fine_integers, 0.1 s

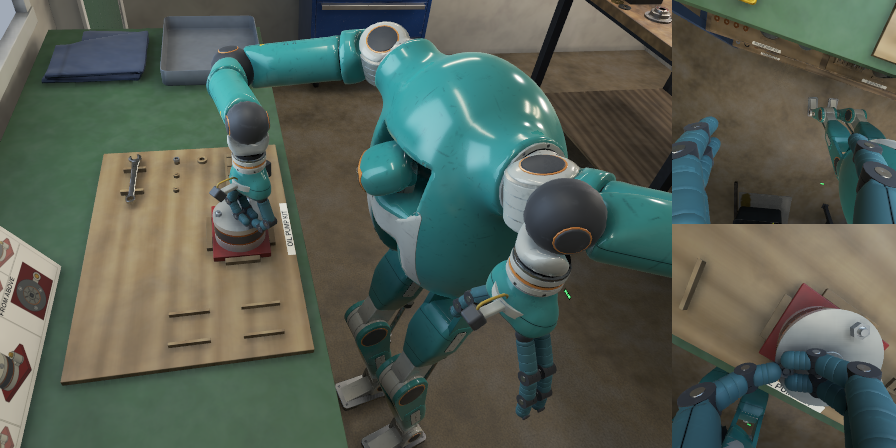R 381 -102 88, 0 1 -100, 37 -93 0, 1, tips 0 -11 130, 12 5 130, -12 8 130. L 233 399 265, 1 0 -100, 0 -100 0, 126, tips 0 75 145, 12 -74 147, -12 -74 147. Base. Camera 602 619 822, -36 -62 -69, -90 43 7
38063,-10159,8761,-30820,-5833,-75,69,0,-1126,12975,1151,539,12989,-1152,766,13046,23302,39894,26490,-31383,5,-165,12610,0,7514,14545,1152,-7405,14655,-1151,-7405,14655,0,0,0

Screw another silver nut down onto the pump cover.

38053,-10165,8770,-30813,-5863,-65,824,0,-1570,12958,1152,993,13018,-1152,1236,13076,23306,39887,26488,-31383,7,-163,12610,0,7515,14544,1151,-7405,14655,-1152,-7405,14655,-6,-10,-1
